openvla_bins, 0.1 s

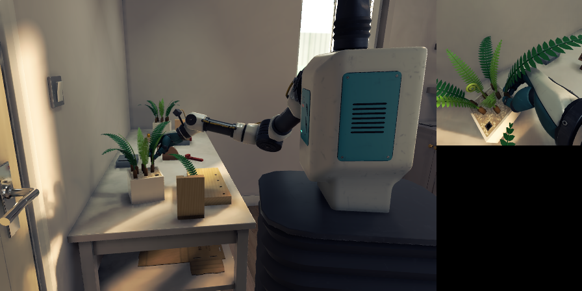R -264 41 1209, -47 82 -34, -76 -18 63, 7, tips 15 35 124, 24 57 126, 6 57 124, -10 43 56, -22 41 51. Base. Camera 1269, 1 -97 -26

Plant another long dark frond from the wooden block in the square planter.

128 130 129 128 128 128 0 128 128 128 128 128 128 128 128 128 128 128 128 128 128 128 128 128 128
